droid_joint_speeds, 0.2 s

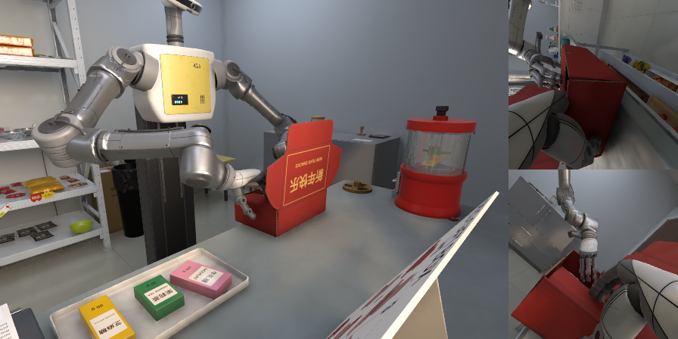R joints 38 47 -44 97 108 -46 -66, 611 -106 871, 15 43 -89, -1 90 43, 62, tips 12 12 134, 25 90 135, 7 90 135, -11 90 131. L joints 24 45 -54 110 24 -30 -34, 623 136 830, 73 -1 -68, -1 100 -2, 6, tips 19 -53 128, 27 -74 137, 7 -75 135, -13 -75 133. Torso joints 765. Base. Camera 1114 -642 1165, -68 69 -25, 71 70 0

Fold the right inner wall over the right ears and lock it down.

[0.24, 0.08, -0.58, 0.33, -1.16, 0.33, 0.87, 0.41, 0.000, 0.000, 0.000, 0.000, 0.000, 0.000, -0.005, 0.002, -0.001, 0.000, 0.000, 0.000, 0.00, 0.00, 0.00, 0.00, 0.00, 0.00, 0.00, 1.00, 0.000, 0.000, 0.000, 0.000, 0.000, 0.000, 0.000, 0.000, 0.000, 0.000, 0.000, 0.000, 0.000, 0.000, 0.000, 0.00]
